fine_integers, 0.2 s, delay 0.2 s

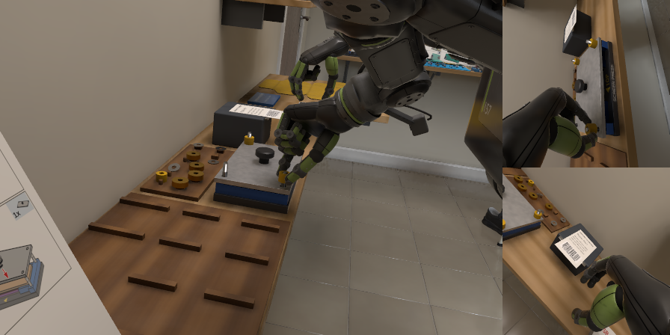R 384 -365 113, 0 0 -100, 97 26 0, 43, tips 15 18 125, 24 75 126, 6 76 125, -10 40 66, -22 39 60. L 387 34 67, 43 27 -86, -57 82 -3, 6, tips 15 -31 124, 16 -59 125, 7 -45 63, -10 -43 56, -22 -42 51. Base. Camera 330 717 327, 15 -92 -35, -98 -20 10
38367,-36525,11269,19160,24874,-30,4251,1508,1797,12470,2382,7530,12556,606,7567,12546,-979,4017,6630,-2160,3885,5971,38651,3395,6661,-7889,25031,1758,551,1527,-3145,12403,1562,-5928,12541,692,-4463,6323,-997,-4282,5579,-2178,-4183,5077,0,0,0

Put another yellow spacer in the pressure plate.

38346,-36525,11276,19163,24878,-31,4248,1518,1804,12471,2376,7605,12550,602,7587,12534,-981,4020,6631,-2142,3878,5972,38625,3363,6311,-7893,25032,1759,0,1624,-4247,12101,1725,-4757,12153,688,-4469,6320,-1029,-4233,5594,-2119,-4134,5110,11,-1,-3
